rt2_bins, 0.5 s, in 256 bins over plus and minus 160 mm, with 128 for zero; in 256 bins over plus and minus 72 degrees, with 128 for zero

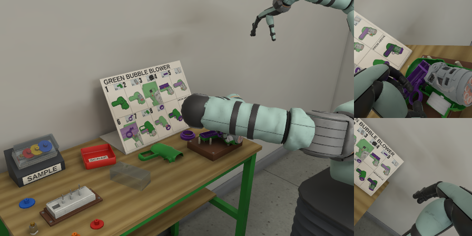R 553 -71 430, 0 0 -100, 100 0 0, 81, tips 13 -10 103, 18 89 104, 3 90 105. L 550 110 62, 4 -6 -100, -97 22 -5, 9, tips 14 -23 90, 15 -54 91, 5 -37 58. Base. Camera -264 932 674, 72 -54 -43, -59 -81 2

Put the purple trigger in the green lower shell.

0 128 128 128 128 128 128 0 128 128 128 128 128 128 128 128 128 128 129 127 128 128 128 233 128 128 128 128 128 128 128 128 128 128 128 128
